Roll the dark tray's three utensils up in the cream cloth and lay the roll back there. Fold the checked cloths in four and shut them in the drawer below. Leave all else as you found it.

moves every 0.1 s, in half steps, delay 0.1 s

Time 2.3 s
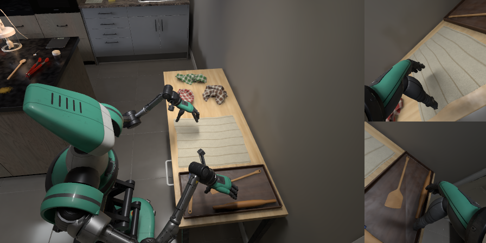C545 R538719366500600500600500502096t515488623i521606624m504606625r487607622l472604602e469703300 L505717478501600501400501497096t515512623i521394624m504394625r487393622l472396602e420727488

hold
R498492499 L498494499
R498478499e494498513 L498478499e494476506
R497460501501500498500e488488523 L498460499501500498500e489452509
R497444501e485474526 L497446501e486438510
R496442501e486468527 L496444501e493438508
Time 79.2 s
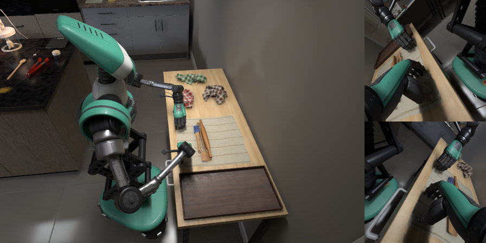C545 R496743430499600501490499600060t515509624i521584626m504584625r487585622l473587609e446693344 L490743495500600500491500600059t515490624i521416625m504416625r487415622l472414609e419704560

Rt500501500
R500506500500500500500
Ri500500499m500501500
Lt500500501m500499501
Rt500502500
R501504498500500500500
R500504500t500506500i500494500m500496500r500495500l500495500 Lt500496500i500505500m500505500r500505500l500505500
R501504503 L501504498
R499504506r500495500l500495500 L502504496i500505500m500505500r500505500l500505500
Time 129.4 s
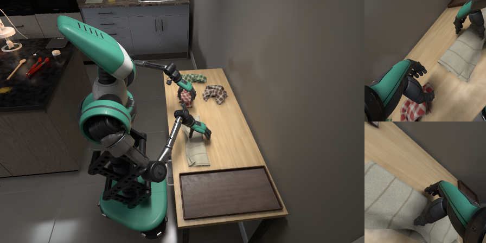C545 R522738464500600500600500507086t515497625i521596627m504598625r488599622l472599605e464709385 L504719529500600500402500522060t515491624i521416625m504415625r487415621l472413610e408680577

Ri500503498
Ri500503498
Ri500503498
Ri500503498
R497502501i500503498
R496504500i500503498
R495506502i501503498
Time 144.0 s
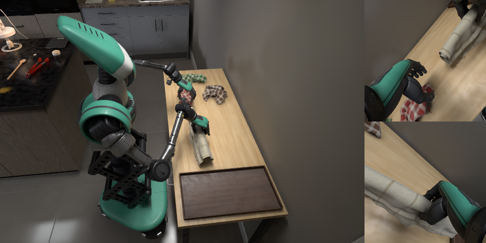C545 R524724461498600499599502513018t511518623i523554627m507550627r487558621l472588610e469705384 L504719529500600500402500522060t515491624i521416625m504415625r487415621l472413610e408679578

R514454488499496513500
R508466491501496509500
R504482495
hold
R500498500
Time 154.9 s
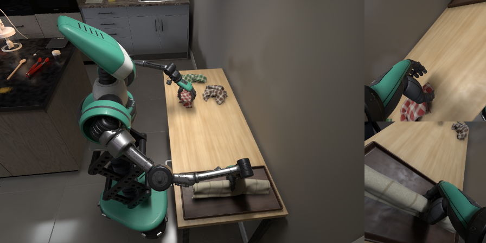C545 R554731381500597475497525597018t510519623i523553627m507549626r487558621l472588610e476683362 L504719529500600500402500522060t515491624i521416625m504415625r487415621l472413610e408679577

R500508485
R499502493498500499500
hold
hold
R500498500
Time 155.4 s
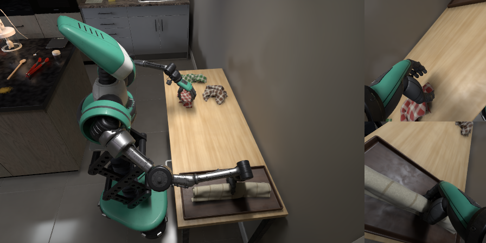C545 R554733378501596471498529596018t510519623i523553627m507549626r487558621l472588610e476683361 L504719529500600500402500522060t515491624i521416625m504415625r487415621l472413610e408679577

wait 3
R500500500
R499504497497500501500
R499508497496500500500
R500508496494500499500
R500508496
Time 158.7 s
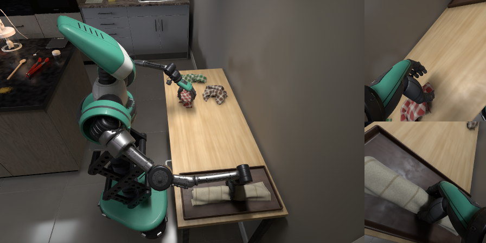C545 R554739374500594467498533594039t514517625i522570628m505571628r487576623l473590609e476683362 L504719529500600500402500522060t515491624i521416625m504415625r487415621l472413610e408679577

R501506498506500501500t500497499i498515495m500512497r501504499
R501504498506500501500i499512496
R501502498506500501500t500501500
R499500497506500501500i500504500
R499498497506500501500i501495503m500503501
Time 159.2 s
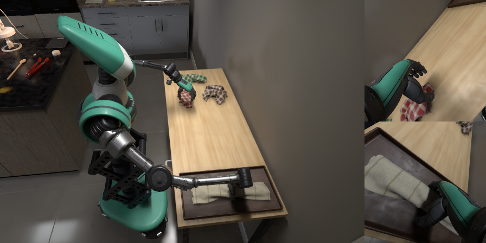C545 R554739373501597474498526596080t515502624i520599622m504594623r487593622l472593608e476683362 L504719529500600500402500522060t515491624i521416625m504415625r487415621l472413610e408679577

R499498497506500501500i501492503m500501501
R501498498506500501500
R501498498506500501500i500496501m500496501r500499500
R500498496506500501500m500495501
R500498496507500499500i500498501
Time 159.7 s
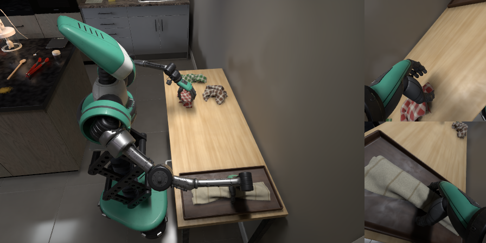C545 R554738373500598479498521598078t515502624i521593625m504596625r487593621l472593608e476683362 L504719529500600500402500522060t515491624i521416625m504415625r487415621l472413610e408679578

Ri500498500
R499498497504500500500i500498500
hold
hold
hold
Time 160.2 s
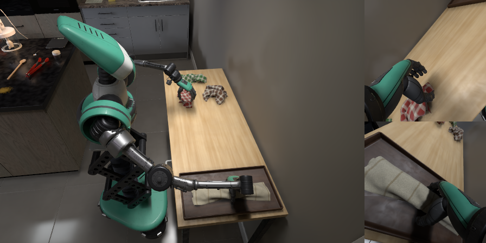C545 R554738373500599484498516599075t515502624i521592625m504592625r487592621l472593608e476683362 L504719529500600500402500522060t515491624i521416625m504415625r487415621l472413610e408679577

R500488500
R500474500
R500460500
R499454502502500501500
R499452502504500500500
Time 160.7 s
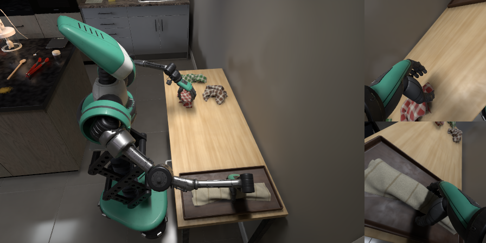C545 R554734373500599484498516599075t515502624i521592625m504592625r487592621l472593608e476682361 L504719529500600500402500522060t515491624i521416625m504415625r487415621l472413610e408679577

R497456501504504500500
R496462505504514500500i500501500
R492466508507526499500
R486468512510532498500
R482468516510532498500
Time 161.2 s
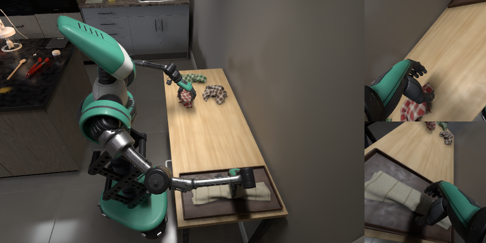C545 R553723374500599488507512599075t515502624i521592625m504592625r487592621l472593608e474681357 L504719529500600500402500522060t515491624i521416625m504415625r487415621l472413610e408679577

R477470523507532499500
R473474528507532499500
R467478531510532498500
R466480533510530498500e448508464
R471484527507524499500
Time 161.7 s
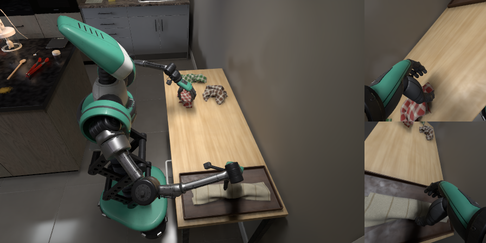C545 R548716379499600494533506594075t515502624i521592625m504592625r487592621l472593608e462686349 L504719529500600500402500522060t515491624i521416625m504415625r487415621l472413610e408679577

R479490519504518500500
R489496510504510500500
hold
R500500500
R500500500
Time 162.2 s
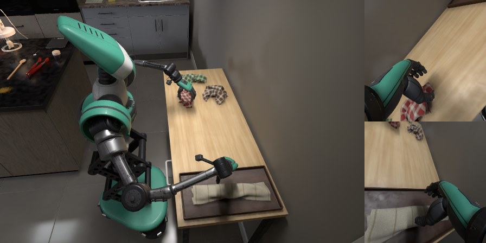C545 R542714385500600500548500588075t515502624i521592625m504592625r487592621l472593608e455686344 L504719529500600500402500522060t515491624i521416625m504415625r487415621l472413610e408679578

hold
B499505500
B497513501
B495524501
B493533501
B491541501
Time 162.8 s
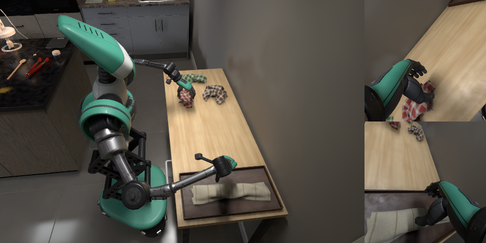C545 R541714388500600500548500588075t515502624i521592625m504592625r487592621l472593608e454686349 L503719532500600500402499522060t515491624i521416625m504415625r487415621l472413610e406679582

B490546501
B490549502
B489550502
B489550502
B490548501
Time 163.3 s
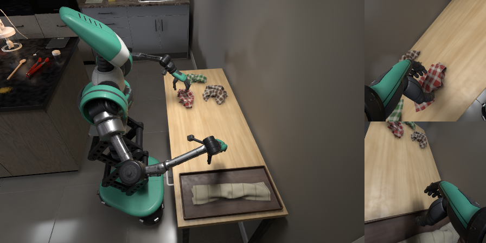C545 R534714413500600500547500588075t515502624i521592625m504592625r487592621l472593608e447686372 L495719557500600500402500521060t515491624i521416625m504415625r487415621l472413610e398679605

B491543501
B492536501
B494528501
B496519501
B498509500
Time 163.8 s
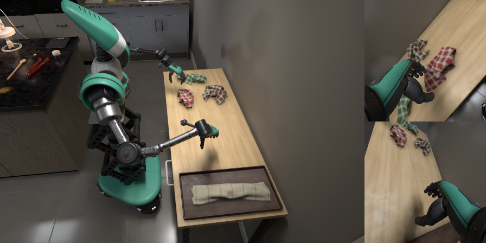C545 R527713435500600499547501588075t515502624i521592625m504592625r487592621l472593608e441686392 L488719578500600499402500521060t515491624i521416625m504415625r487415621l472413610e391679625

hold
hold
hold
hold
hold
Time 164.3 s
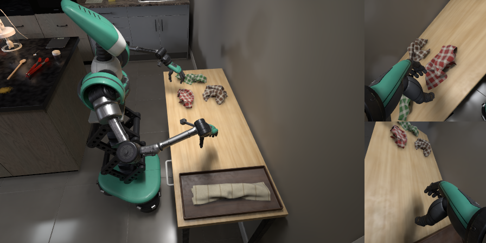C545 R527714435500600500547500588075t515502624i521592625m504592625r487592621l472593608e440686394 L487719579500600500402500521060t515491624i521416625m504415625r487415621l472413610e390679627

hold
hold
hold
R494498515503506497500t500502500i500498500m500498500r500498500l500498501 L504502500
R487496534504514495500t500508500i500493500m500493500r500492500l500493501 L511504505500498500500
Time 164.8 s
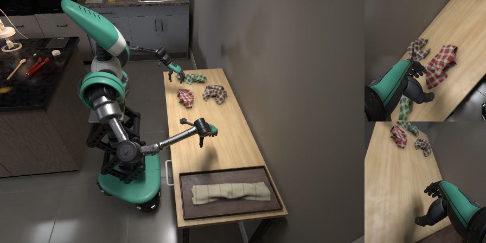C545 R527714436500600500547500588075t515502624i521592625m504592625r487592621l472593608e440686395 L487719580500600500402500521060t515491624i521416625m504415625r487415621l472413610e390679628

R479496552508522492500t500512500i500488500m500488500r500488500l500489501 L516508507
R475496566509528491500t500504500i500498500m500499500r500495500l500496501 L520510509500498500500
R470496572511530490500t501514499i500494500m500497499r500496500l500497500 L523512508500496500500
R472494573511530490500t500502500m500496500r500498500l500498500 L525510509
R473494571511528490500t500506500m500496500r500497500 L523510508500496500500
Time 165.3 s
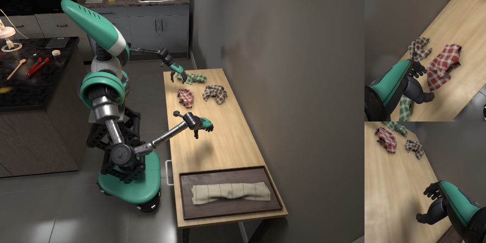C545 R522713450507600506563491577058t515512624i521584625m504585625r487583621l472585610e432689392 L491721582500600500402500519060t515491624i521416625m504415625r487415621l472413610e393682626

R472494573511528490500t501516498i500489499m500492500 L525510509
R470496572511530490500t500501500i500499500m500499500 L525512509501498498500
R471496570511528490500t500495500m500499500 L523510508501498498500
R477494557510522491500 L517508505
R485494539507516494500 L513504506500498500500
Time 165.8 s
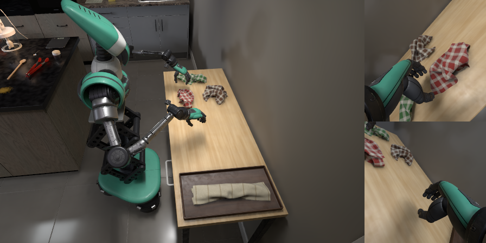C545 R515712468519598512579478557043t516520624i521577625m504579625r487580622l472582609e427695394 L497724584500600500401500516060t515491624i521416625m504415625r487415621l472413610e398686624

R493498521503510497500
L502500501
hold
hold
hold
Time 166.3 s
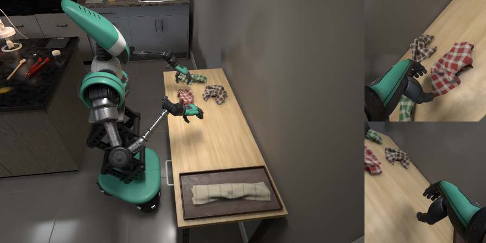C545 R513711474522597513583474550050t515514624i521579625m504579625r487580622l472582609e427698397 L499725585500600500401500516060t515491624i521416625m504415625r487415621l472413610e399687623

hold
hold
R501502498
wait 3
L500500500500508500500t500494500i500505500m500505500r500505500l500504500
L498500499500516500500
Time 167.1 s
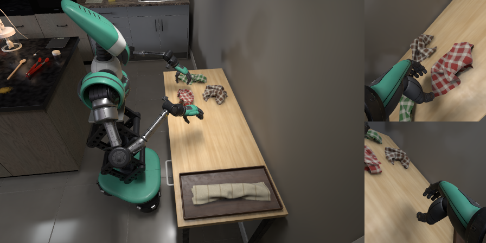C545 R513711473522597513583474550050t515514624i521579625m504579625r487580622l472582609e426698397 L499725585500600500401500516060t515491624i521416625m504415625r487415621l472413610e399687623

L498500499498526499500i500505500m500505500r500505500
L496500500498534499500t500497500i500501500m500501500l500503500
L496502500501538498500t500491499i500504500m500501500
L496502500501538498500t500499500i500501500
L496504498500538500500t500501500m500501500
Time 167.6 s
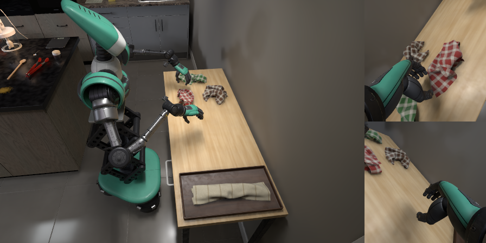C545 R513711473522597513583474550050t515514624i521579625m504579625r487580622l472582609e426698397 L498725585500600500408500539047t515483624i521421625m504420625r487421621l473418610e398685625

L496504498500538500500
L496506498500538500500
L496506498498538499500
L498506499498538499500t500501500
L498508499500538500500
